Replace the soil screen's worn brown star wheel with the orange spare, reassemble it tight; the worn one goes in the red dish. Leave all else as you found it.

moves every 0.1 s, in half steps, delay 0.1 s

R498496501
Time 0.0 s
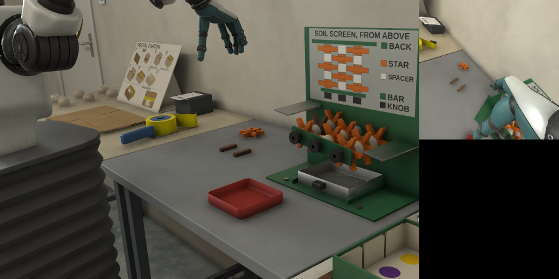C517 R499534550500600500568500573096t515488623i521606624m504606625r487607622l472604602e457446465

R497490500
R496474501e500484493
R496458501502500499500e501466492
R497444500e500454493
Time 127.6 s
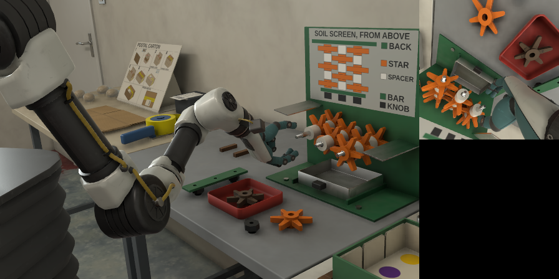C517 R536583514584506553490599504055t515512624i524582626m506582625r490540564l478539559e459578426

R484508447512528565500
R489508451508528563500
R492508454507530561500
R493506456505530558500
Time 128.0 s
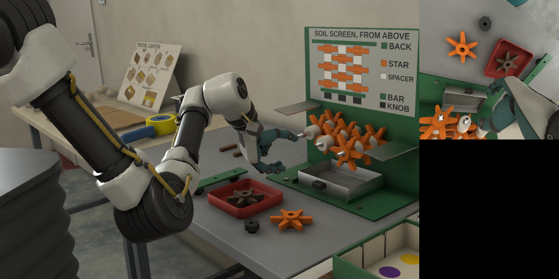C517 R532587502583538540453587516060t515509624i524584625m506584625r490540566l478539559e471574417

R495508459502530558500
R495508459501530556500
R498510460499532557500
R500510458499532557500
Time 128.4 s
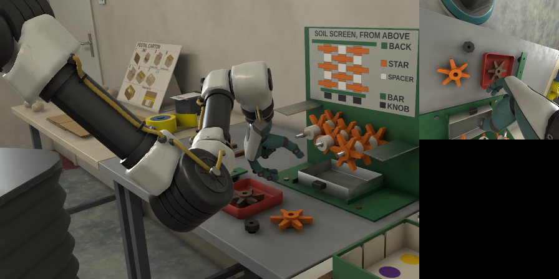C517 R531590493569567526428562530060t515509624i524584625m506584625r490540566l478539559e486562407

R501512457498534558500
R502514454496534560500
R502518454496534562500
R502522454493534562500
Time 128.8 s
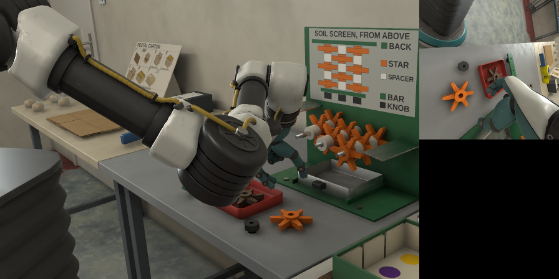C517 R530595484542590511418532547060t515509624i524584625m506584625r490540566l478539559e497549399

R502526459492530557500
R501528467493524545500
R499522478497514530500
R495512489
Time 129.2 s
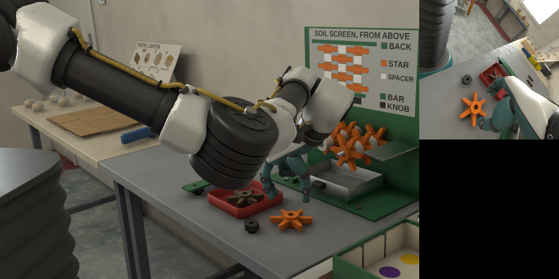C517 R530601476506600501422504563060t515509624i524584625m506584625r490540566l478539559e500544399

R495502496500502503500
hold
hold
R497516500500498500500
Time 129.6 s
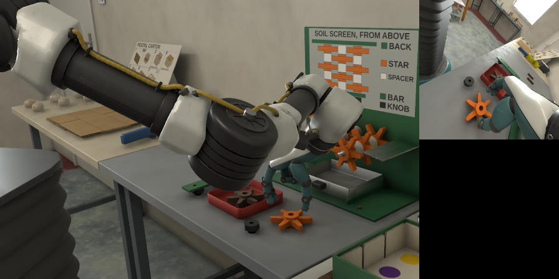C517 R529602474500600500424500565060t515509624i524584625m506584625r490540566l478539559e500545400

R497534500t500506500i500495500m500495500
R496542501498498501500
R498532501t500505500i500495500m500495500
R497518500499502498500t500504500i500495500m500495500
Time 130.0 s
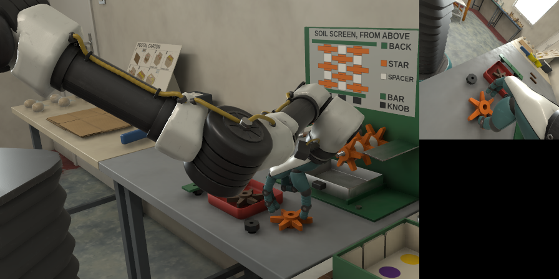C517 R529608474499600500424500565053t515513624i524581625m506581625r490540566l478539559e498548402

Rt500504500i500495500m500495500
Rt500499500i500498500m500499500
R499496498500502500500t500507499i500497499m500498499
Rt501516497i499494499m500494498r500500497l501501498
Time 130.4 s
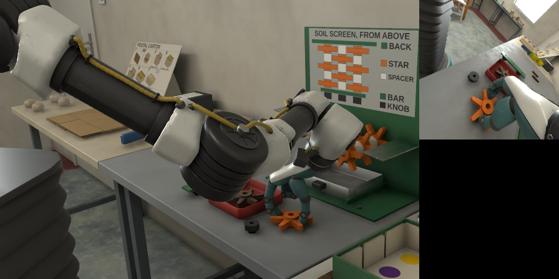C517 R529611474500600500424500565047t515515625i524577626m506577625r490540566l478539559e497550403

Rt502523496i499491499m500491498
Rt502520496i499491499r500500497l501501497
Rt501520496i500488498m499488497r500500497
Rl500500498
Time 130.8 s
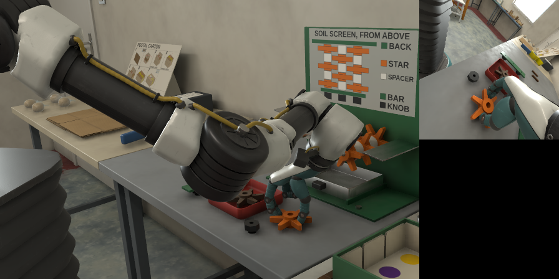C517 R529611474500600500425500566041t515520624i523576625m507576625r490540563l479540557e497550403

Rr500500497l500500498
Rl500500498
Rr500501497l500501498
hold
Rr500501498l500501498
R498494501
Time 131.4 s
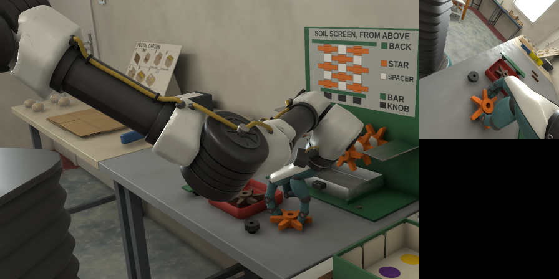C517 R529611474500600500425500566041t515519624i523574625m507575625r490541558l478541553e497550403

R498478504502500499500
R497460510501498494500i500490498r499501499
R495444528502490482500
R492440547504480468500
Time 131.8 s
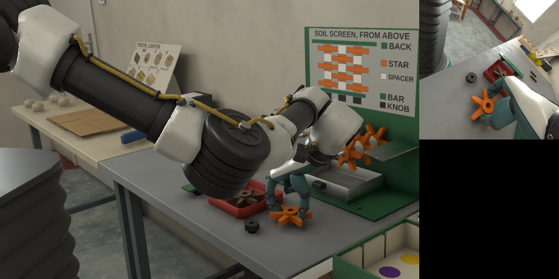C517 R529608475501600500425501566041t515519624i523574625m507575625r490541557l478542551e498548402

R492446560505470452500r500502499
R490456561506466444500
R491464556507464438500
R492468547507462438500
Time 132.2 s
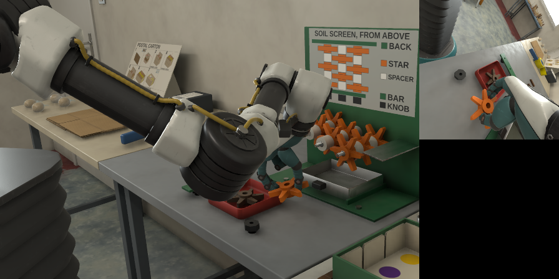C517 R529598486529595506417522552041t515519624i523574625m507575625r490543556l478542551e496552406

R493472542504462440500
R495478538502464442500
R496482535501466440500
R499484533501466440500
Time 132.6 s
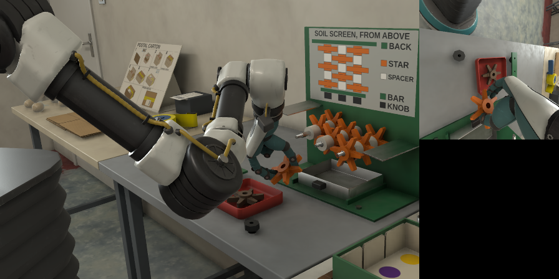C517 R529592496561576522422554532041t515519624i523574625m507575625r490543556l478542551e486562413

R498484531498468440500
R499486530495468439500
R501488532494470437500
R505488531492470434500
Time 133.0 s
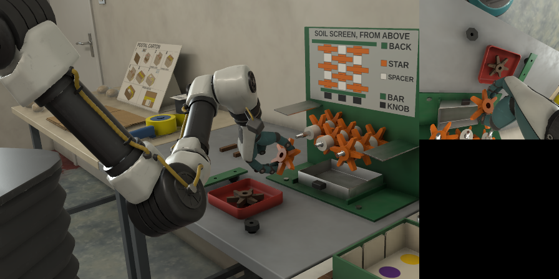C517 R530588503580547538445582516041t515519624i523574625m507575625r490543556l478542551e472573419

R508488531491472433500
R509490530489474434500
R513492528490482448500
R515494524491488464500
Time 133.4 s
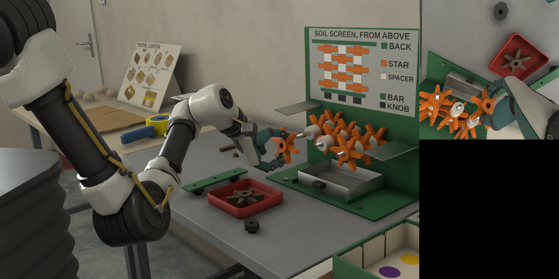C517 R532585510584512553484599504041t515519624i523574625m507575625r490543556l478542551e458579422

R513494515496494481500
hold
R500496500
hold
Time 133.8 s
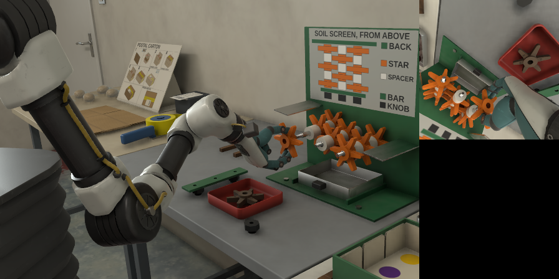C517 R534584514582500557500600499041t515519624i523574625m507575625r490543556l478542551e455579424

hold
R510496507503502500500
R523494515
R528494519501502502500
R523496515
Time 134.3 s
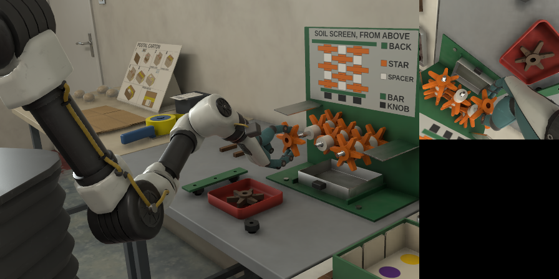C517 R537584515583499556500600501041t515519624i523574625m507575625r490543556l478542551e457579426

R517496513
R510496507
R505496504
hold
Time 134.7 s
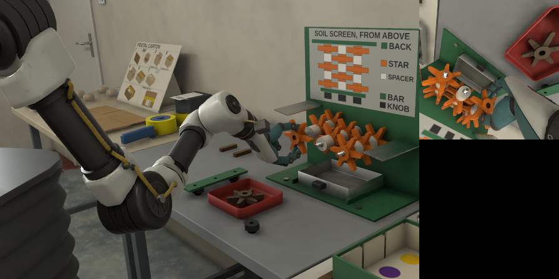C517 R541584518583500556499600500041t515519624i523574625m507575625r490543556l478542551e459577429

hold
hold
R509496506i501491498m498489497
R519496513
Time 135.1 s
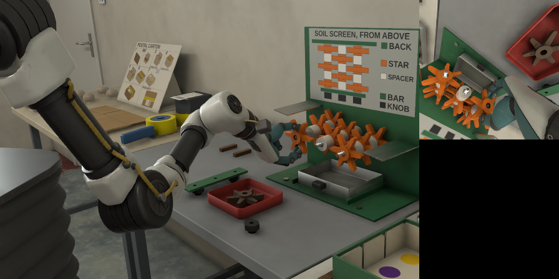C517 R541584518583500556499600500041t515519624i523574625m507575625r490543556l478542551e460577430

R522496516
R515498511
R506496505
hold
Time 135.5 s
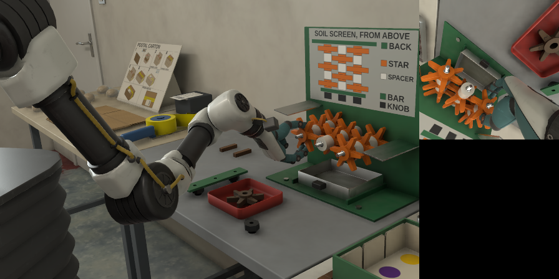C517 R546584521583500556500600500041t515519624i523574625m507575625r490543556l478542551e462575433

R497496500
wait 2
R497496500503500500500t500511499i501495500m499494499
R497496500504500502500t500501500i500499500m500499500
Rt500498500i500502500m500502500
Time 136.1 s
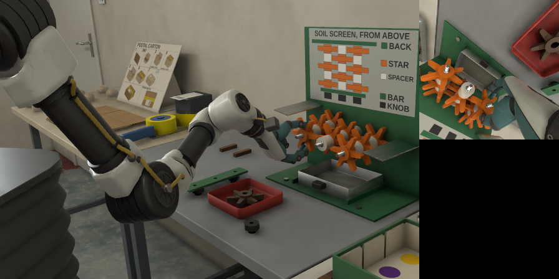C517 R546584521583500556499600501041t515519624i523574625m507575625r490543556l478542551e462574433

Rt500497500i500504500m500504500
Rt500491500i500510500m499509500r500499502l500499502
Rt500491500i501510500m499509500r500496503l500499504
Ri500505500m500505500r500499505l500499502
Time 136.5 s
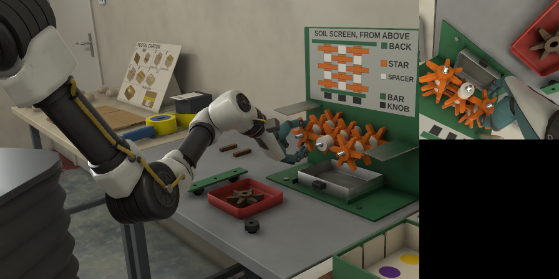C517 R546584521583500556498600502051t515514625i523580625m507580625r490543556l478541552e462574433

R491496494t500499500m500501500r500499503l501498503
R477496485i500499500m500499500r500501505l501498503
R458498473501502502500l501499503
R439498467506504508500r500501503
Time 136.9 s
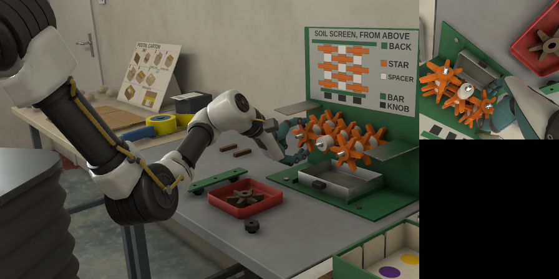C517 R544584520583500556498600502062t515509625i523585625m506585625r490541562l478539556e461575432

R431498473512510521500r500500502l500500502
R434500491520520538500
R440502509526528550500t500504500i500495500m500495500r500499502
R444502518528532556500r500499501
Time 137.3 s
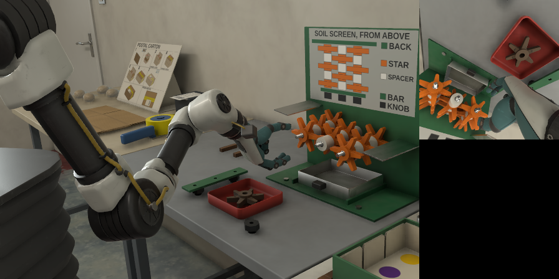C517 R532585515586508550485598510061t515509625i524584625m506585625r490541565l478539559e455579427

R445504520525532558500t500504500i500495500m500495500
R448502520522532558500t500504500i500497500m500496500
R448502520521534559500t500501500i500499500m500499500
R450502519519534560500t500507499i500496500m500497499r500500499l501501500
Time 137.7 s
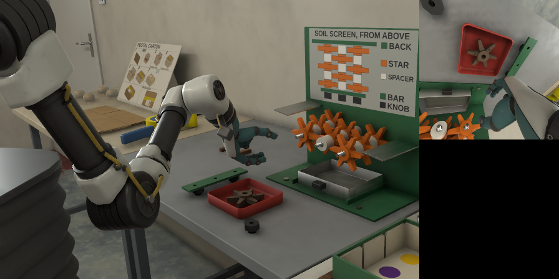C517 R522587518587535535454582533050t515514625i524579625m506579625r490540566l478539559e454577434

R452504520517534562500t500503500i500499500m500499500r500499500
R454504521513534562500t501510498i500495499m500494499r500500498l500501499
R454506521508532563500t500498500i500501500m500501500r500500501l500500501
R454506521506532563500r500500501
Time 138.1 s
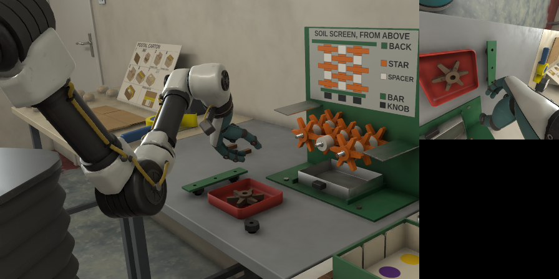C517 R512590522572566521435553554041t515520624i524576625m506575625r490540565l479540559e457574440

R455510520504532564500m500503501r500500501
R456512522501532563500
R458512523498530563500
R456516522495528561500
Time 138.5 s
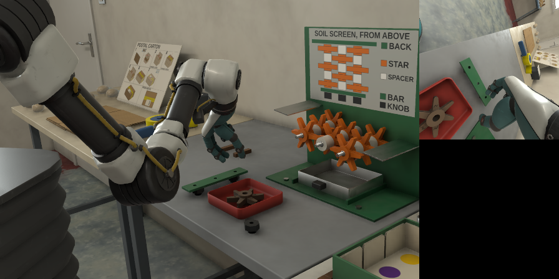C517 R502593526541591510432523570046t515516624i524577625m506577625r490540566l479539560e463570443

R464520519493524555500
R471524514493518542500
R480518510494512526500
R488508504497504512500
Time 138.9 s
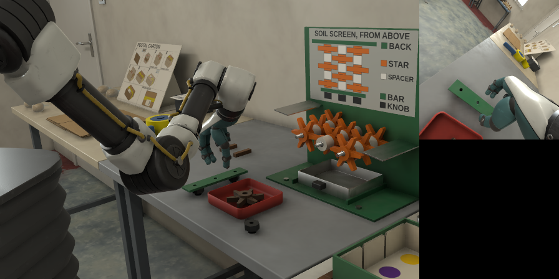C517 R493598529506600501441503580046t515516624i524577625m506577625r490540566l479539560e467567445

hold
hold
hold
R498518497502498499500
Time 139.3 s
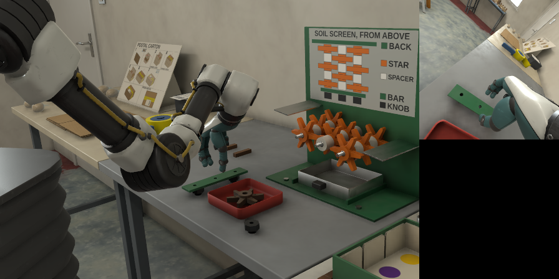C517 R492600530500600499442500581046t515516624i524577625m506577625r490540566l479539560e467566446

R496536498502496499500t500506500i500495500m500495500
R496542498
R497532500i500495500m500495500
R497518500500502500500t500504500i500495500m500495500
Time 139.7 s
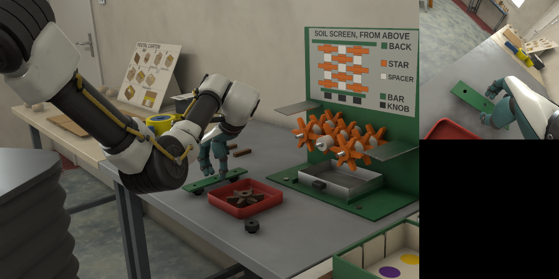C517 R492607530500600500440500580037t515521624i524573625m506573625r490540566l479539560e466567446

R497506500500504500500i500495500m500495500
R497498500t500498500i500501500m500498500
R496498498500502500500t501507499i500498500m500497499r500500499l500500499
Rt501516497i499494499m500495498r500500497l500500497
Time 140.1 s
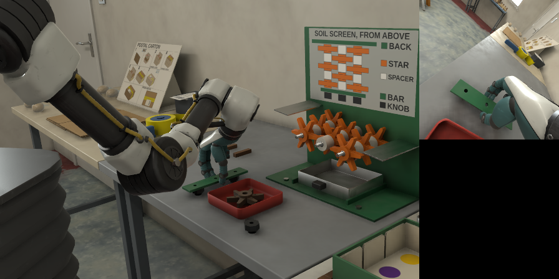C517 R492608530500600500442500581035t515521624i524571625m506570626r490540566l479539560e466567446

Rt502521495i499491498m500492497l501500497
Rm500491497r500500497
R499486498t501520495i499489497m499489497r500500497l501501498
R499470498502498496500r500500497l500500498
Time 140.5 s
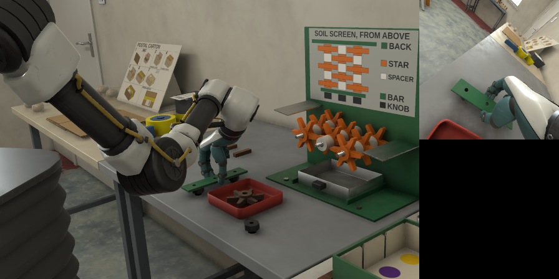C517 R492608530500600500442500582031t515524624i524570625m507570625r490540563l479539557e465568445

R502450496503494483500r500500497l500500498
R505440489506488464500r500500497l500500498
R510440483507482448500
R518448474507476441500r500501498l500501498
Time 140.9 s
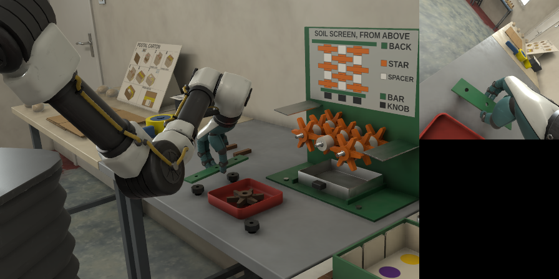C517 R493600529516599503438507578031t515523624i524569625m506569626r490540559l479540554e464569445

R526458471503474439500
R534466468500472436500
R539474465498470435500r499501499l500501499
R543478464494468437500
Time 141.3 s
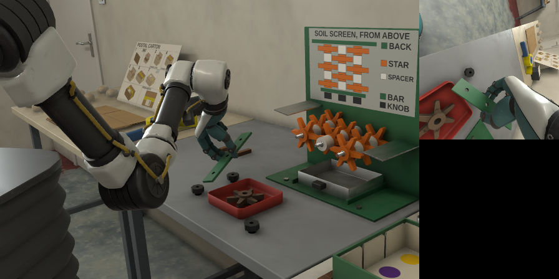C517 R501591523554583513434533567031t515523624i524569625m506569626r490541558l478541552e458573442

R546480462492468437500
R551484461488468439500m500490496r500501499
R554488459487466441500
R559490455485466442500
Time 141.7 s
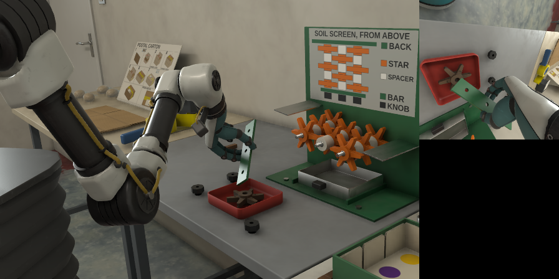C517 R512588516580555524441564550031t515523624i524569625m506569625r490542556l478542551e454577436

R562490456485466442500
R566492455482468441500
R568494454480468445500
R569496455480470448500
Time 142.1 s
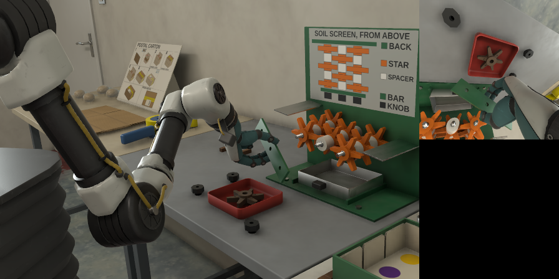C517 R526585508589524539463588530031t515523624i524569625m506569625r490542556l478542551e457579423

R570498460482472454500
R567498466482476458500
R558498478487482468500
R541498492492488481500
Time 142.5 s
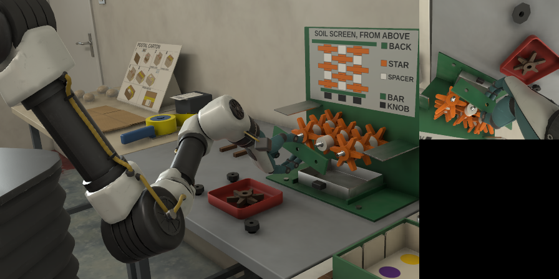C517 R540585502584503554488598513031t515523624i524569625m506569625r490542556l478542551e466577409

R526498501496494491500
R512496503
hold
R497496500
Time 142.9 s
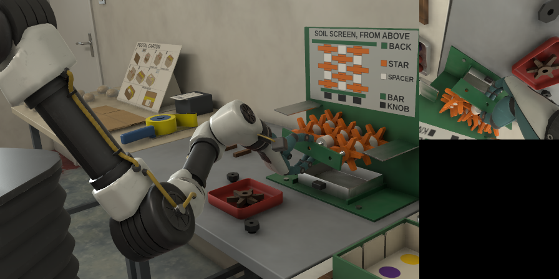C517 R545585502582499557494599510031t515523624i524569625m506569625r490542556l478542551e469575406

hold
R498496501
R506496505499500498500
R513496511
R514496512497498500500
R513496511
